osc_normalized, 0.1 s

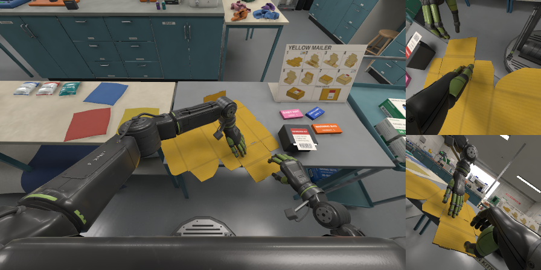R 342 -282 858, 52 17 -84, 81 21 55, 39, tips 15 20 124, 21 74 125, 4 74 125, -12 75 122, -27 77 109. L 465 -95 832, 14 36 -92, 31 87 39, 30, tips 55 -104 75, 27 -143 97, 4 -153 102, -18 -145 97, -40 -122 85. Base. Head 0 54. Camera 92 -1 1429, 59 0 -81, 0 -100 0

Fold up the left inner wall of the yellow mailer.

[0.017, 0.008, -0.089, 0.000, 0.000, 0.000, 0.18, 0.000, 0.000, 0.000, 0.000, 0.000, 0.000, 0.000, 0.000, 0.000, 0.000, 0.000, 0.000, 0.000, 0.000, 0.000, 0.000, 0.000, 0.000, 0.000, 0.000, 0.000, 0.69, 0.000, 0.000, 0.000, 0.000, 0.000, 0.000, 0.000, 0.000, 0.000, 0.000, 0.000, 0.000, 0.000, 0.000, 0.000, 0.000, 0.000, 0.000, 0.000, 0.000]
